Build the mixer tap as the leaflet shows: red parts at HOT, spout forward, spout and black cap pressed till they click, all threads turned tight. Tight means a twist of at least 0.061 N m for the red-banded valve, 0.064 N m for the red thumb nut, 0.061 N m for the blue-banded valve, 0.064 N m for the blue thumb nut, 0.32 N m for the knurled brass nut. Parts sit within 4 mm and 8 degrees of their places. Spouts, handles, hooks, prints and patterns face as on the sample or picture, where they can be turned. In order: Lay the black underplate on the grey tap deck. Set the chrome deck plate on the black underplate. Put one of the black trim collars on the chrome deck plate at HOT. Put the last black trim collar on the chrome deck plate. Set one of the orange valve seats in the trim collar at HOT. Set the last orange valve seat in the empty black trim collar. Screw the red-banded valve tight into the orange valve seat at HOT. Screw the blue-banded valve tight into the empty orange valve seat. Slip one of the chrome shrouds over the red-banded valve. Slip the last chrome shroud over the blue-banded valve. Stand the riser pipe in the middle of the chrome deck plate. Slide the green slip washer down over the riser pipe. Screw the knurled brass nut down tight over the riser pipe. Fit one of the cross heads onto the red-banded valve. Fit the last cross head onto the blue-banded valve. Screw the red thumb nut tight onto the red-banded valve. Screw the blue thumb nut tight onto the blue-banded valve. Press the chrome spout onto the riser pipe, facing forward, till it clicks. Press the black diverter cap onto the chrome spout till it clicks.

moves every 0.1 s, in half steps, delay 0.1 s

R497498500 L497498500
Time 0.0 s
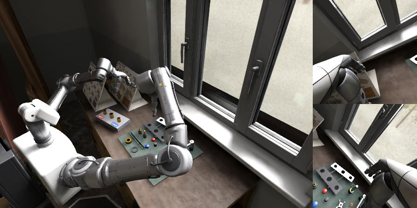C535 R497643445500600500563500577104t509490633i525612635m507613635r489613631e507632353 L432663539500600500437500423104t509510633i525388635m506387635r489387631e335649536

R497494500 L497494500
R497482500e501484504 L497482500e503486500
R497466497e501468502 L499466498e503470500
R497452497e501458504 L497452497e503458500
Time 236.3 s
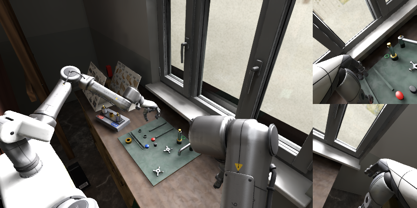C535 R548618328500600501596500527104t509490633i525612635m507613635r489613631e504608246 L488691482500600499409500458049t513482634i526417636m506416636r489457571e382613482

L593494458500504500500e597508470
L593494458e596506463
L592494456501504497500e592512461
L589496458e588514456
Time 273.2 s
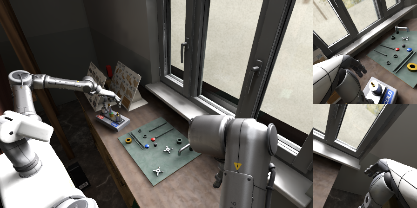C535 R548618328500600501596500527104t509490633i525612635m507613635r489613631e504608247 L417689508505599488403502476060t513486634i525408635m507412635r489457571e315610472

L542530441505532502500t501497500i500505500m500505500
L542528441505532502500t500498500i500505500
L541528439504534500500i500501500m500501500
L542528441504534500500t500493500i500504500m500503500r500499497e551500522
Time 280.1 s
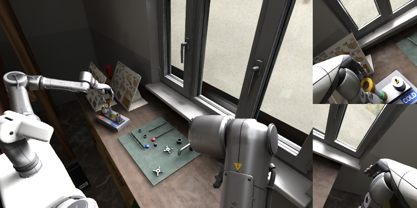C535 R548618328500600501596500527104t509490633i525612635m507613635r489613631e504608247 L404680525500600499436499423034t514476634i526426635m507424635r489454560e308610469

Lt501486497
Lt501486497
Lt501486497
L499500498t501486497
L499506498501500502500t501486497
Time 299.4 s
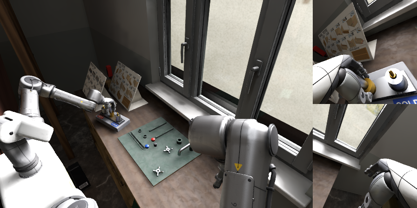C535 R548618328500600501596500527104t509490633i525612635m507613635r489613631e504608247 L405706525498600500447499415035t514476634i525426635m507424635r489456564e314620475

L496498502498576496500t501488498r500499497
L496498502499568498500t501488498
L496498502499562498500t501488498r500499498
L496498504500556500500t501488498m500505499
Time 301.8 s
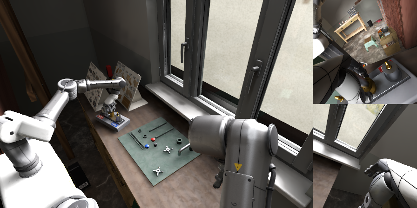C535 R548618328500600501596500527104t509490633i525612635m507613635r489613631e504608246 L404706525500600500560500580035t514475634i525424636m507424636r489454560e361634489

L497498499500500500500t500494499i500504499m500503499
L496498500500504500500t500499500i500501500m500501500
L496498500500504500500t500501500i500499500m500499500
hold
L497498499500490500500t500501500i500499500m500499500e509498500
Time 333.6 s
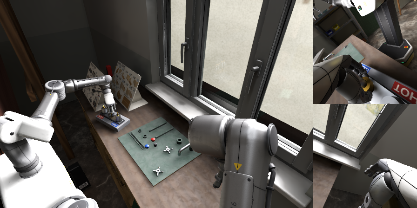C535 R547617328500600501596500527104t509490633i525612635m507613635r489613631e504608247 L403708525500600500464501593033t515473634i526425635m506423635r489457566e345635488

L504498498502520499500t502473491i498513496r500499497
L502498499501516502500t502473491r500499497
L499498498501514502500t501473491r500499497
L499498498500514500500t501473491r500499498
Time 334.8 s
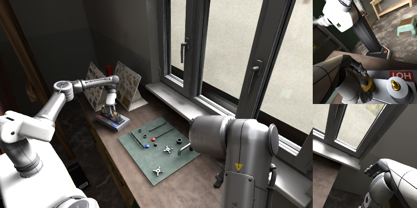C535 R548618328500600501596500527104t509490633i525612635m507613635r489613631e504608246 L405708525501600500496500600033t515474634i526424635m506426635r489453560e352637489

Lt500472491
L495498498500500500500t500472491
L499498498t500472491
Lt500472491
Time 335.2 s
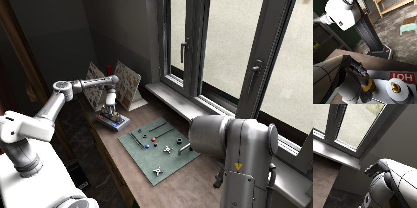C535 R548618328500600501596500527104t509490633i525612635m507613635r489613631e504608247 L405708525501600500495500600033t515474634i527424635m506426635r489453560e352637489

Lt500472491
Lt500472491
Lt500472491
Lt500472491
Lt500472491
L499498498t500472491
Lt500477494i498513497m500510497
Lt500491498i499505499m500504499
Lt500501500i500499500m500499500
hold
Li500499500m500499500
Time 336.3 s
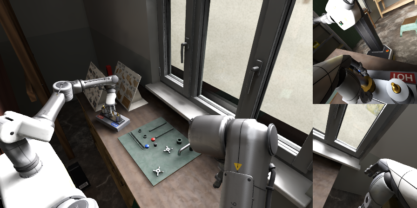C535 R548618328500600501596500527104t509490633i525612635m507613635r489613631e504608247 L405708525501600500495500600037t514476634i527422635m506424635r489453560e353637489

Lt500500499m500499500
Lt500502500i500498500m500497500
Lt499506500i499494500m500493500r500501503
Lt499507501i499493500m501493500r500501505
Lt499504500i499496500m501496500r500501506
Li499500500r500501506
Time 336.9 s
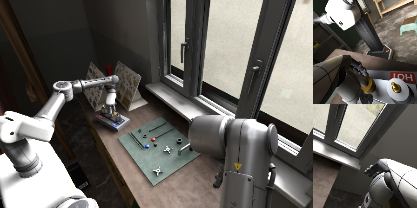C535 R548618328500600501596500527104t509490633i525612635m507613635r489613631e504608247 L405708525501600500496500600049t513482634i526416635m506417635r489454564e353637489

Lr500501505
Li500501500r500502504
hold
hold
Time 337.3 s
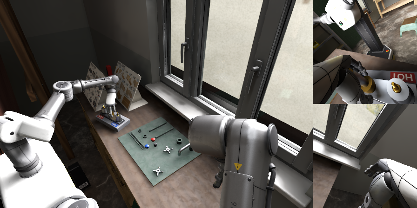C535 R548618328500600501596500527104t509490633i525612635m507613635r489613631e504608247 L405708525501600500496500600049t513482634i526416635m507417635r489456570e353637489

L496476497t500501500i500499500m500498500r500500501
L495454498
L495442498m500499500
L499440498
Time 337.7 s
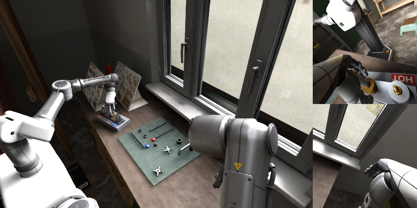C535 R548618328500600501596500527104t509490633i525612635m507613635r489613631e504608247 L404702525501600500495500600051t513483634i526416635m507415635r489456571e351633488

L499438498
L499436498e505474497
L504438498e515472499
L511440499
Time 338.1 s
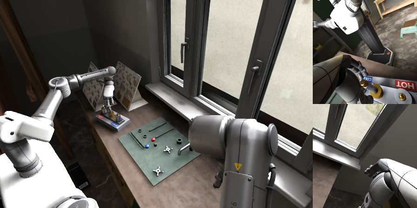C535 R548618328500600501596500527104t509490633i525612635m507613635r489613631e504608247 L405687525501600500496500600051t513483634i526416635m507415635r489456571e351627487

L520450499
L522460500
L513478500
L504492498
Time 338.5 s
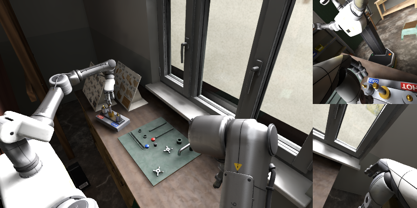C535 R548618328500600501596500527104t509490633i525612635m507613635r489613631e504608247 L409678526501600500496500600051t513483634i526416635m507415635r489456571e355625487

hold
hold
hold
hold
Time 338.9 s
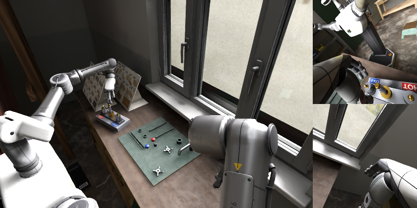C535 R548618328500600501596500527104t509490633i525612635m507613635r489613631e504608247 L409678526501600500496500600051t513483634i526416635m507415635r489456571e355625487

Lt500501500i500498500m500501500
Lt499507502i498491502m499512495
Lt497516501i495482501m498528478
Lt496522500i492478499m499534458
Lt497520498i493482497m501523454
hold
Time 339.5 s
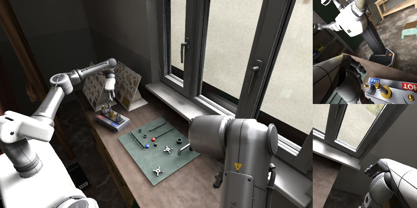C535 R548618328500600501596500527104t509490633i525612635m507613635r489613631e504608247 L409678526501600500496500600068t509506634i518391635m506452594r489456571e355625487

Lm501501488
Lm500500496
Lm500500498
L508502489500498500500t501495501i500503501
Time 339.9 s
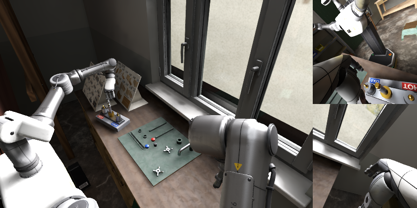C535 R548618328500600501596500527104t509490633i525612635m507613635r489613631e504608247 L409678526501600500496500600074t509510633i517388634m506453581r489456571e355625487

L528508475500492500500t501491501i499507501
L549514460501486502500t502489501i500510501
L566520445500480500500t502490500i500510500e506498499
L577522435500476500500t502491500i500509500e509498500
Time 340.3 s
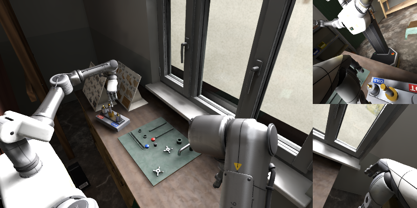C535 R548618328500600501596500527104t509490633i525612635m507613635r489613631e504608247 L419682518500600500486500599056t511498634i516399636m506453580r489456571e355625487

L581522433500474500500t502491500i500510500e511502499
L581524433499474498500t502490500i500510500e516506501
L581526435501476497500t502490500i500511500e521508501
L581526435501476497500t502491500i500511500e525508501
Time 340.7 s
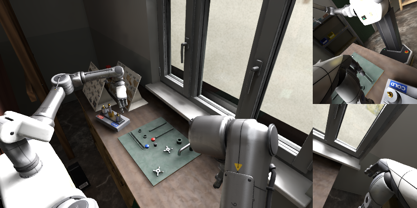C535 R548618328500600501596500527104t509490633i525612635m507613635r489613631e504608247 L435686505499600500470500595040t512488634i516410636m506453580r489456571e358625487

L582524432499474498500t502491500i500511500e529504499
L582524432499474498500t501492500i500511500e532502497
L582524432501474497500t501493500i500505500e538508499
L581526433501474497500t499501500i500503500e541506497
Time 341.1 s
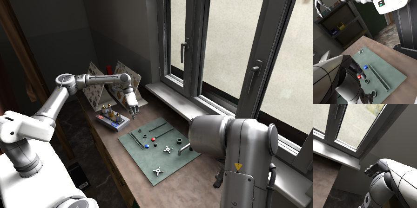C535 R548618328500600501596500527104t509490633i525612635m507613635r489613631e504608247 L453692491499600500452499588023t514477634i516423636m507453580r489456571e366626487

L581526433499476498500t500491498i501513497m500500498r500500498e551502495
L581524433499476498500t500499500i500502500m501500500r501500500e555504493
L581524435501474497500t500498500i500502500m500500501r500500501e558504491
L583526434501474497500t500501501i499495501r500500501e563500487
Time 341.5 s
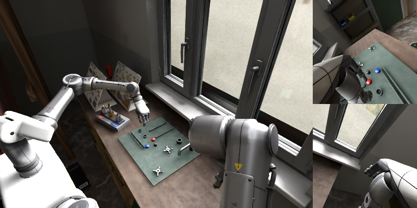C535 R548618328500600501596500527104t509490633i525612635m507613635r489613631e504608247 L474699475498600500435499576016t515473634i517428635m507453580r490456571e377626486

L582524432501476497500e567496482
L581524433501476497500e572494478
L581526435501474497500e577490471
L580524436501474497500i500499500e579488465
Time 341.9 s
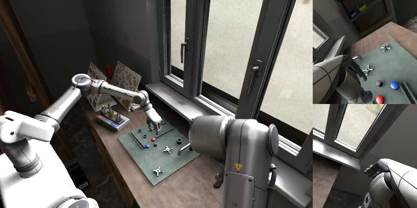C535 R548618328500600501596500527104t509490633i525612635m507613635r489613631e504608247 L490704462498600500423499564017t515473634i516427635m507453581r489456571e393624481

L578524437501476497500e582486459
L564524448501480497500
L539528467503488496500
L518524487503494496500
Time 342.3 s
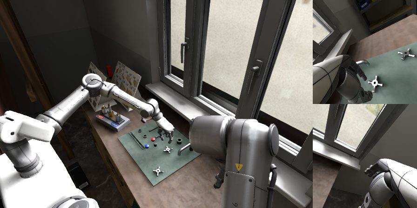C535 R548618328500600501596500527104t509490633i525612635m507613635r489613631e504608247 L505710449498600499414499551017t515473634i517426635m507453581r489456571e407622473

hold
L498500501
L497498499
hold
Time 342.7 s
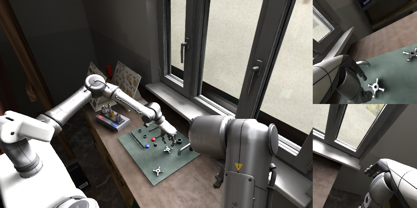C535 R548618328500600501596500527104t509490633i525612635m507613635r489613631e504608247 L507712449500600500413500550017t515473634i517426635m507453581r489456571e408622472

L496506496500498500500
L490518489500496500500
L489526487499496498500
L490528489499496498500
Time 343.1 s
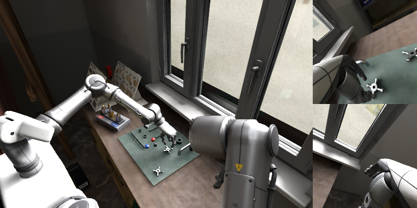C535 R548618328500600501596500527104t509490633i525612635m507613635r489613631e504608247 L506715447500600500412500548017t515473634i517426635m507453581r489456571e409621471

L492528493e513504491
L496526497
L499518498
L497508499
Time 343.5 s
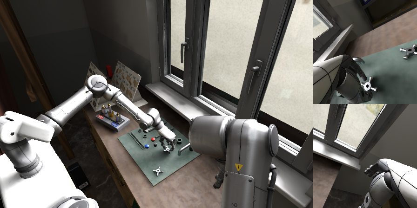C535 R548618328500600501596500527104t509490633i525612635m507613635r489613631e504608247 L505722446500600500412500547017t515473634i517426635m507453581r489456571e412622470

hold
hold
hold
hold
Lt501497500i500501500
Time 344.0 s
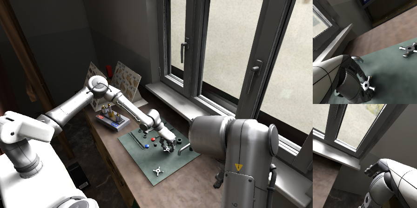C535 R548618328500600501596500527104t509490633i525612635m507613635r489613631e504608247 L505722446500600500412500547017t515473634i517426635m507453581r489456571e412622470

Lt501494500i500504500
Li500504500
Lt501495500i500505500
Lt501495500i500505500
Li500505500
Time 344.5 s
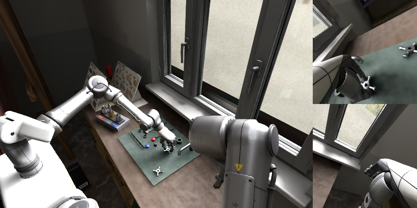C535 R548618328500600501596500527104t509490633i525612635m507613635r489613631e504608247 L505722446500600500412500547008t516466635i517431636m507453581r489456571e412622470

Lt500499499i500502499
Lt500495498i500506498m500500498r500500499
Lt501490497i501509497m500500496r500500497
Lt501488497i502510497r500500497
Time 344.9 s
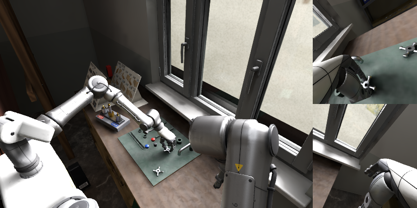C535 R548618328500600501596500527104t509490633i525612635m507613635r489613631e504608247 L505722446500600500412500547007t516466634i516432635m507453579r489456570e412622470

Lt501488497m500500497r500500497
Lt501489497m500500497r500500497
Lt501489497i501510497m500500497r500500497
Lt501489497m500500497r500500497
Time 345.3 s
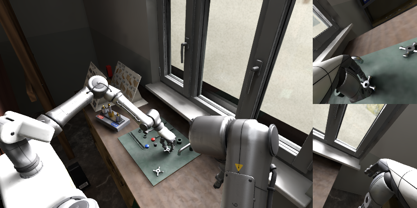C535 R548618328500600501596500527104t509490633i525612635m507613635r489613631e504608247 L505722446500600500412500547006t516465634i517432635m507453575r489456566e412622470

Lt501489497m500500497r500499497
Lt501489497m500500497r500499497
Lt501489497m500500497r500499497
L496498500t501489497m500500497
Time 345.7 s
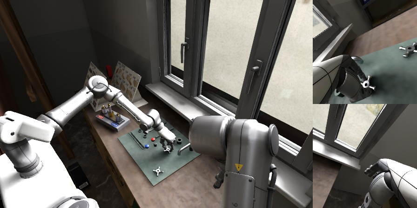C535 R548618328500600501596500527104t509490633i525612635m507613635r489613631e504608247 L505722446500600500412500547006t516465634i517433635m507452570r489455562e412622470

Lt501489497m500499497r500499498
Lt500489497
Lt500489497r500498499
Lt500489497
Lt500489497
L497490499t500489497
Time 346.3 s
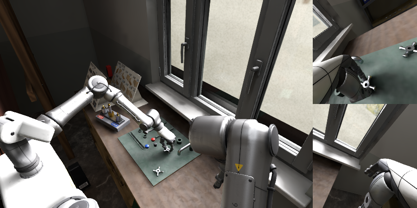C535 R548618328500600501596500527104t509490633i525612635m507613635r489613631e504608247 L505722446500600500412500547007t516465634i517433635m507451568r489453560e412622470

L497480499t500489497
L491466504t500489497
L483452511500498500500t500489497
L465448524500494500500t500489497e463462512
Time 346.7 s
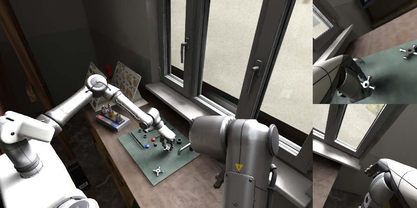C535 R548618328500600501596500527104t509490633i525612635m507613635r489613631e504608247 L504717447500600500412500547007t516465634i517433635m507451568r489453560e408618472

L439454544500490500500t500489497e445454519
L423464556500488500500t500489497e428460525
L417468562500488500500t500489497e421470526
L417468562500490500500t500489497e419478525
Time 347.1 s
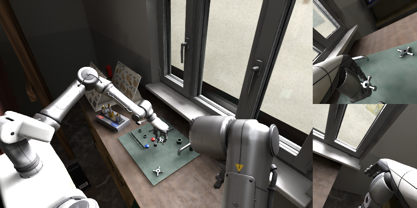C535 R548618328500600501596500527104t509490633i525612635m507613635r489613631e504608247 L492708457501600500408501540007t516465634i517432635m507451568r489453560e393608476

L419466558501490502500t500489497e415482522
L419468558499488503500t500489497e414488521
L419468561498488501500t500489497e411492518
L419466561500488500500t500489497
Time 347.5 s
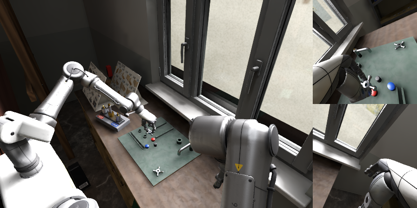C535 R548618328499600501596500527104t509490633i525612635m507613635r489613631e504608247 L474701470501600500405501532007t516465634i517433635m507451568r489453560e373603480

L419466561501488502500t500489497
L419468561501488502500t500489497
L419468561499488503500t500489497e415504500
L419466563499488503500t500489497e420504495
